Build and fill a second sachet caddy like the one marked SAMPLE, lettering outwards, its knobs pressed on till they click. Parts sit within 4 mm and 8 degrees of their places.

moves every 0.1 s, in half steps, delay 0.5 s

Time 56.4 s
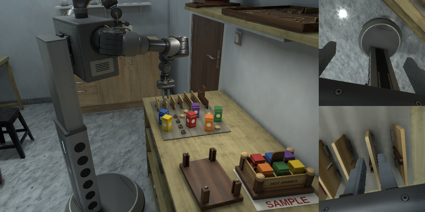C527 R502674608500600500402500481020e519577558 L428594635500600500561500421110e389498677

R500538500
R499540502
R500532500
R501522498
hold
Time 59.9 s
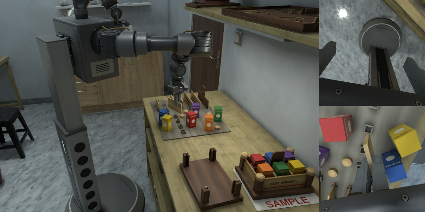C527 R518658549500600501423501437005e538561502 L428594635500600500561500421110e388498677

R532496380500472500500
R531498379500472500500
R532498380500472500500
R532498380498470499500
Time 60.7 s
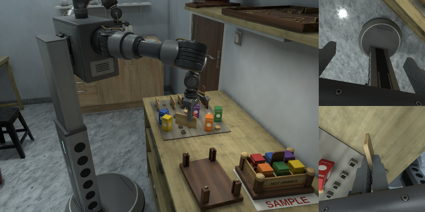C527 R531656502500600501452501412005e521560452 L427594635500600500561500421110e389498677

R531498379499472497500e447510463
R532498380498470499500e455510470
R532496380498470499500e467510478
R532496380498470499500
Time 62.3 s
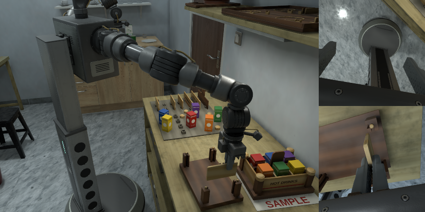C527 R555656415500600501522501403005e500561429 L427594634500600500561500421110e389498677

hold
R501504503
R501508504
R499512502
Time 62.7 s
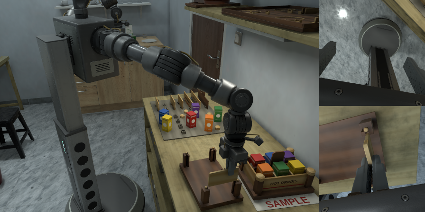C527 R556660413500600500525500403005e503562431 L428594635500600500561500421110e389498677

R499516502
R500520500
R500522500
R500524500
R500528500
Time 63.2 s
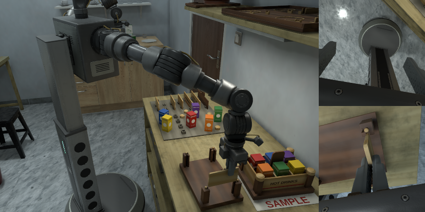C527 R556661413500600500525500403005e503562432 L428594635500600500561500421110e389498677

R499532502
R500536500
R500540500
R500544500
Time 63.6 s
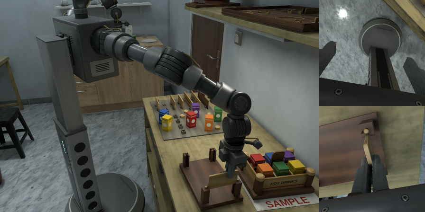C527 R556664413500600500525500403005e505563433 L427594635500600500561500421110e389498677

R498538499
R500530500
R499516502
hold
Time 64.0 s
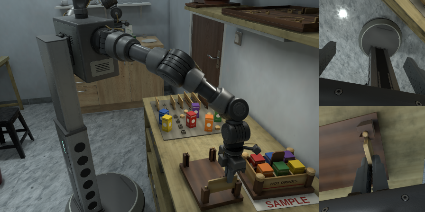C527 R556671413500600500525500403005e507565435 L427594635500600500561500421110e389498677

hold
R500500500500500500510
R500500500500500500509
hold
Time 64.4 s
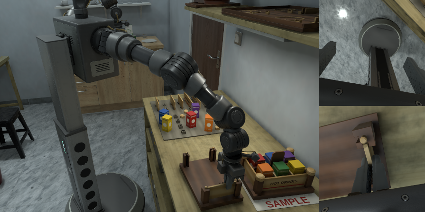C527 R556678413500600500525500403005e510569439 L428594635500600500561500421110e389498677

hold
R500496500
R500486500
R500470500
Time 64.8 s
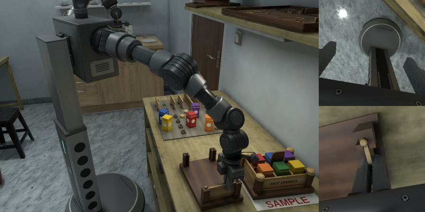C527 R556679413500600500525500403005e510569439 L427594635500600500561500421110e389498677

R500446500
R499430502
R496426507
R491438520502496501506
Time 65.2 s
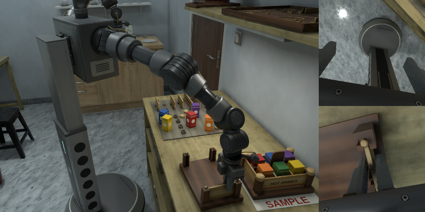C527 R556679413500600500525500403014e510569439 L428594635500600500561500421110e389498677

R483460543501490503500
R477482568499484502500
R470498593500480500500e470486475
R464502610500478500500
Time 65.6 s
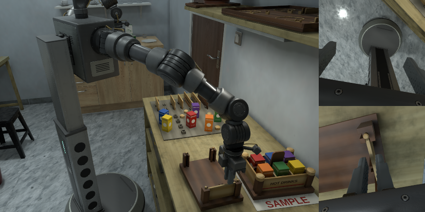C527 R556668414500600500525500403014e507565435 L428594635500600500561500421110e389498677

R463504616502476501500
R460504617502476501500
R462504618502476501500
R463504616500476500500
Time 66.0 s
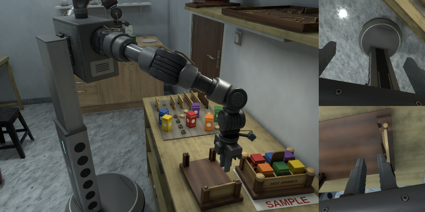C527 R552661423500600500532500405020e500561429 L428594634500600500561500421110e389498677

R463504616500476500500
R460504617502476501500
R462504618501476503500
R463504616501474503500
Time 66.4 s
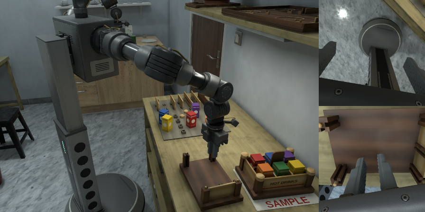C527 R545662445500600500546500411020e497560427 L427594635500600500561500421110e389497677

R463504616500474500500
R461504615500476500500
R462504618500476500500
R462504618502476501500
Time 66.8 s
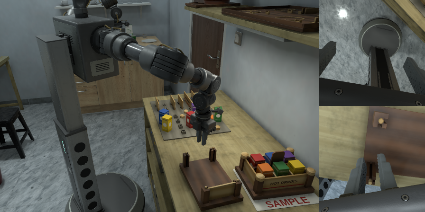C527 R537663467500600500560500420020e501560430 L428594635500600500561500421110e389497677

R462504618502474501500
R461504615500476500500e567520601
R461504615500476500500e565518613
R463504616500476500500e560516622
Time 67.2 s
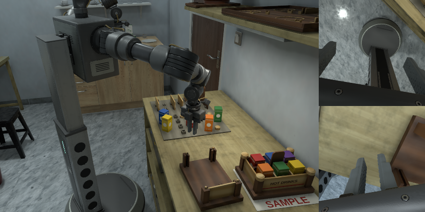C527 R530664490500600500573500431020e511563439 L428594635500600500561500421110e389497677

R463504616499474502500
R463504616499474502500
R461504615500476500500
R461504615500476500500
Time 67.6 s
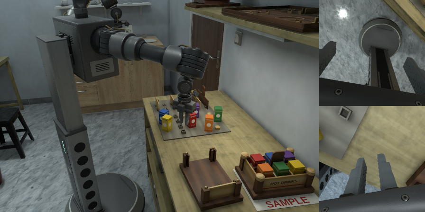C527 R522665512500600500583500444020e524567456 L427594634500600500561500421110e389497677

R460504617500476500500e517502643
R462504618502476501500e508486642
R463502616502476501500
R463502616500474500500
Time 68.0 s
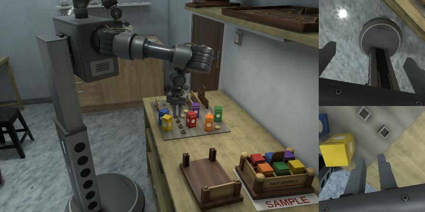C527 R515665535500600500591500459020e534571480 L428594635500600500561500421110e389497677

R463502614500474500500
R463504616500476500500
R463504616500476500500
R461504615501476498500
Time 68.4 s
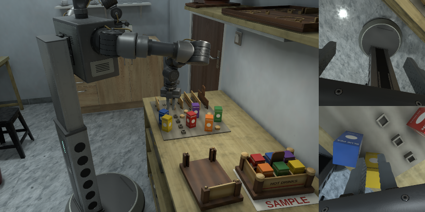C527 R507666557500600500597500474020e537572508 L427594635500600500561500421110e389498677

R461504615503474499500
R461504615502476501500
R464502612502476501500e441494598
R466504605500478500500
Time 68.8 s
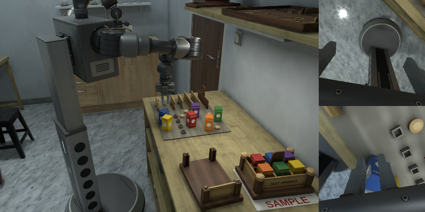C527 R499667580500600500600500491020e533573532 L428594635500600500561500421110e389498677

R473514584501482498500
R479524561503488499500
R490528528503494499500
R499526510
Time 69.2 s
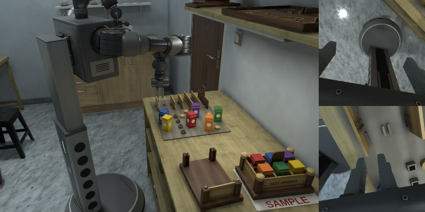C527 R492668602499600500600501507020e523574553 L427594635500600500561500421110e389498677

R500516500
R500506500500500500500
hold
hold
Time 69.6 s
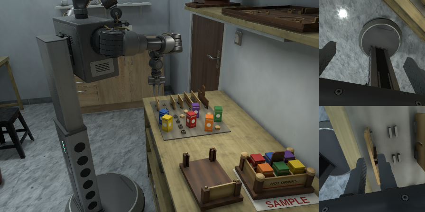C527 R486671617500600500598500518020e512575568 L427594635500600500561500421110e389498677

hold
R499512497
R498524495
R497538497
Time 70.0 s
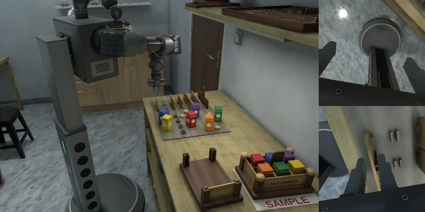C527 R487674618500600500598500519020e510577569 L428594634500600500561500421110e389498677

R498540499
R500534500
R500522500
hold
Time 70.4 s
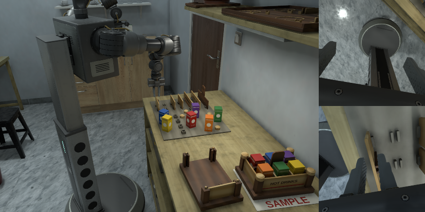C527 R486675618500600500598500519020e510577569 L427594635500600500561500421110e389498677

R500504500
hold
R500500500500500500480
hold
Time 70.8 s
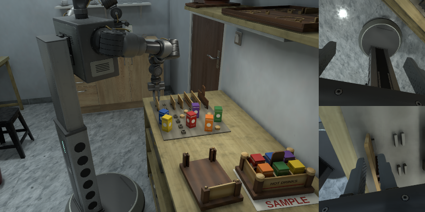C527 R486682618500600500598500519020e508582570 L427594635500600500561500421110e389498677

hold
hold
hold
hold
R500492500
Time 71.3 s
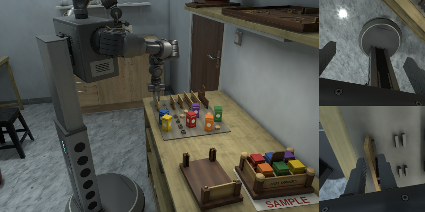C527 R486683618500600500598500519019e507583570 L427594635500600500561500421110e389498677

R500480500
R501462498
R501444498
R505434487500504500500
R510436472500508500500
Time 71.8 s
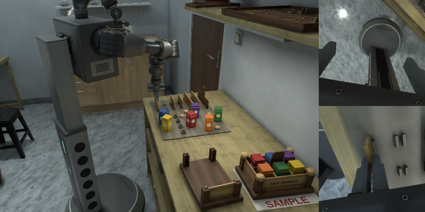C527 R486683618500600500598500519005e507583570 L427594635500600500561500421110e389498677

R519444445500514500500
R528450423499522502500e554458440
R534452406499526502500e561444426
R537454397497528501500
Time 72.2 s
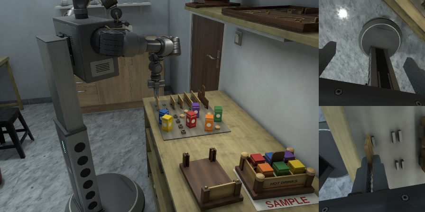C527 R486675618500600501598500519005e510579569 L427594635500600500561500421110e389498677

R536460394497528501500
R536468394497530501500
R537482392499532502500
R540492389500532500500
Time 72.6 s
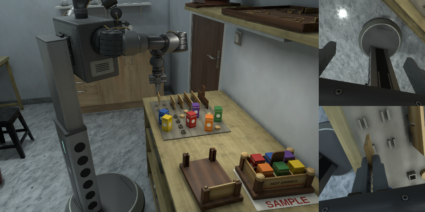C527 R490664606500600501600500508005e518571561 L427594635500600500561500421110e389498677

R541500387498530499500
R539502386498530499500e526492386
R538502388499532502500
R539500391500532500500
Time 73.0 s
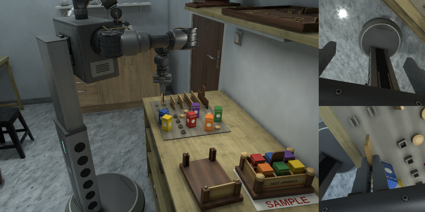C527 R497657586500600501599500488005e529563544 L427594635500600500561500421110e388498677

R540504389498532499500
R538510388498530499500
R537520390500530500500
R536530394500530500500e477512374
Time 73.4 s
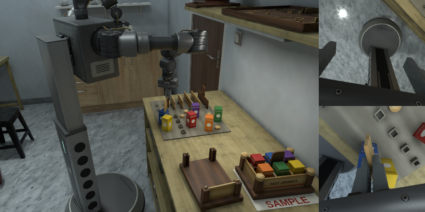C527 R505656565500600501595500468005e536563522 L428594635500600500561500421110e388498677

R537538398500530500500e469520380
R537542397500528500500e462518388
R535542404500526500500
R529534415500524500500
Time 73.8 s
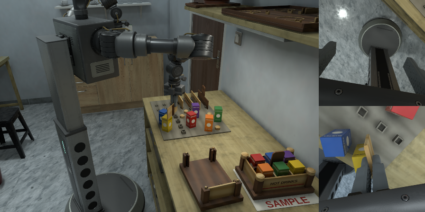C527 R513658543500600500586500449005e537563497 L428594635500600500561500421110e388498677

R522524436500518500500
R514516458500512500500
R510508478
hold
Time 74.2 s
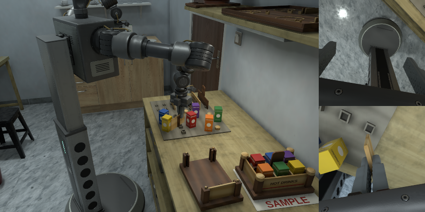C527 R521665523500600500574500433005e532566474 L427594635500600500561500421110e389498677

hold
hold
hold
R498500499
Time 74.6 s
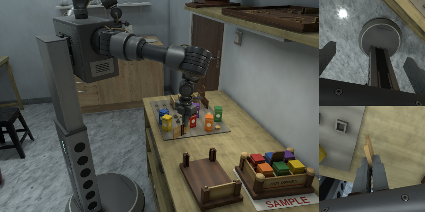C527 R525670512500600501566501425005e526568461 L427594634500600500561500421110e389498677

R499500497500502500500 Le498490493 B500500502
R498500495 L497500501e491470478 B500500504
R498498495 L495500502500498500500e482444454 B500500507
R496498492 L490498503e478430433 B500500509
R497498490500502500500 L491498501500498500500e482424416 B500500511
R495500484500504500500 L493498502500498500500e490426406 B500500512
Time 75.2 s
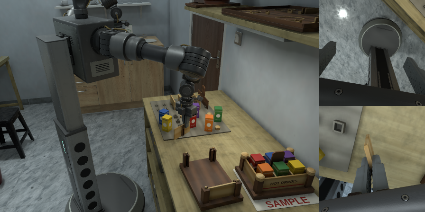C527 R525670511500600500566501425005e526568460 L427594635500600500561500421110e389498677

R494500479500504500500 L508488490501506496500e499430390 B500500514
R493500477500506500500 L520472498519516494500e510434377 B500500516
R494500475500506500500 L510482497511510498500 B500500518
R492500468500506500500 L497496497 B500500519
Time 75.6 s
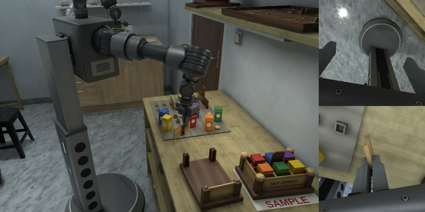C527 R526670513500600500567501425005e527567461 L425594636500600500563500422110e384489669

R492500468498506499500 L488508498494496504500 B500500520
R489498469498508499500 L490506505497498503500 B500500521
R489498465500508500500 L489504501498498506500 B500500523
R490500456500510500500 L489504494498498506500 B500500524
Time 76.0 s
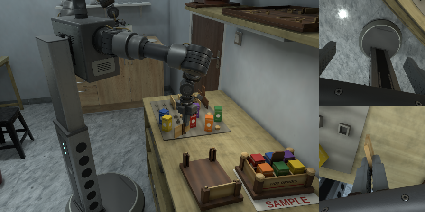C527 R526670515500600501567501426005e528567463 L423592636502600504563502422110e380475648

R488500454500510500500 L491502490498496506500 B500500524
R489500452500510500500 L494502494 B500500525
R488500454500510500500 L496502499499498504500 B500500524
R488500454500510500500 L496502501 B500500525
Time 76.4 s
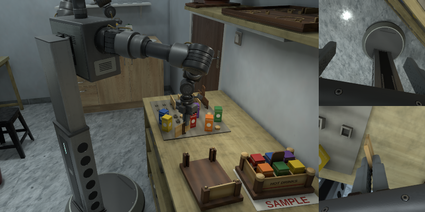C527 R526670516500600500568500427005e530566466 L416592638500600505567504426110e375474646

R487500451500510500500 B500500525
R488498449500510500500 L498500499 B500500525
R488498449500510500500 B500500524
R488500449500510500500 L500500500 B500500524
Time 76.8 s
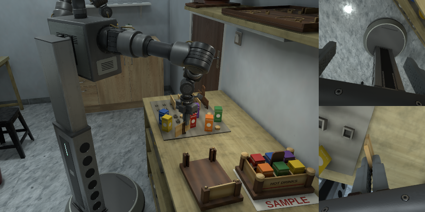C527 R527670517500600500569500427005e531565467 L408592638496600503573505432110e368475645

R487500451500510500500 L503498503501500498500 B500500523
R488500454500510500500 L505498504501502496500 B500500522
R488498454500510500500 L507496504 B500500520
R490500454500510500500 L507496504504502495500 B500500519
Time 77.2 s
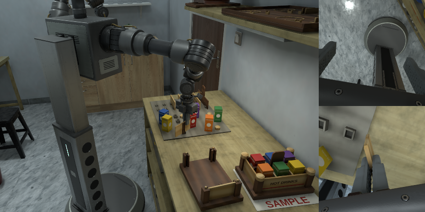C527 R527670518500600500569500428005e531564469 L401593639495600502578505438110e362475643

R490500456500508500500e471490462 L507496504504502495500 B500500518
R490500461500508500500e472494465 L505496504504502495500 B500500517
R491498465500508500500 L506498506501502496500 B500500515
R492500468500508500500 L506498506503502497500 B500500513
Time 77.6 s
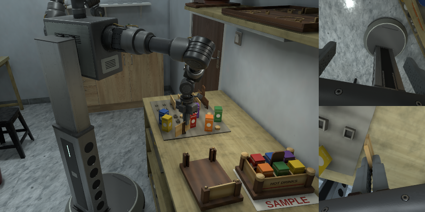C527 R527670518500600500569500428005e531561470 L395592640496600502582505443110e355475641

R491500470500506500500 L506496508507504498500 B500500511
R493500472500506500500 L496514494489492496500e479520537 B500500509
R494500475500504500500 L484520499485486499500e456552586 B500500507
R494498481500504500500 L486518504487490500500e449576613 B500500505
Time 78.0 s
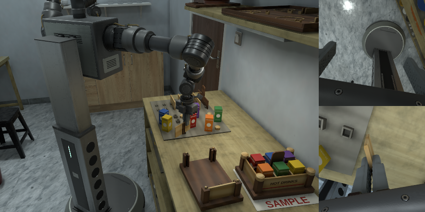C527 R526670516500600500569500427005e530559470 L392592641498600504584504446110e349474639

R493496489500504500500 L496506511e465574596
R495498490 L505502504500502500500e483564575
R499502489500502500500 L508500496e495548551
R502504488 L508498494e500536536
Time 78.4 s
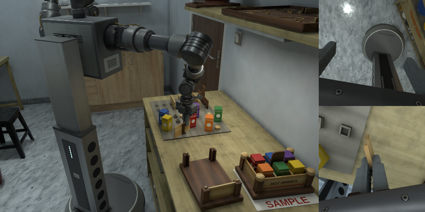C527 R526670515500600500568500426005e528558470 L389592642500600505586502449110e345475638

R501502492 L506498496e499552546
L502500501500502500500
hold
hold
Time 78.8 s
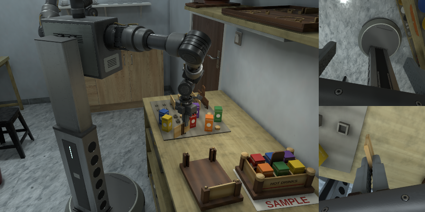C527 R525670513500600500567500425005e527556468 L386594643500600499589499454110e336489657

hold
hold
hold
hold
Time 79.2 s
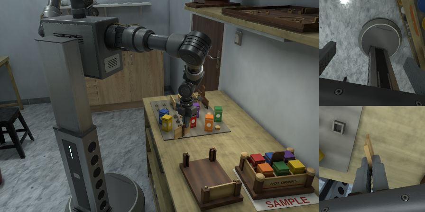C527 R526670511500600500566500425005e526556468 L388594642500600500588500453110e335497665

R504494489500504500500
R510488472500508500500
R519480443500516500500
R527474420500522500500
